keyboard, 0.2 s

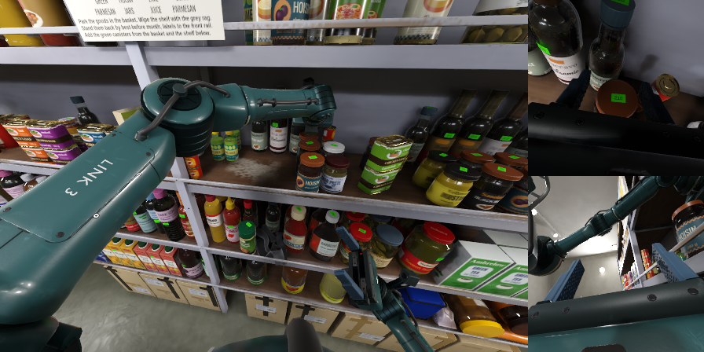R 171 356 221, -62 -75 24, 34 1 94, 100. L 149 209 596, 11 55 83, 99 -1 -12, 71. Base. Head 10 35. Camera 1439, 0 57 82, 100 0 0

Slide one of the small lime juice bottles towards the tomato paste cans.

L> a32 r7 s2 q4 x7
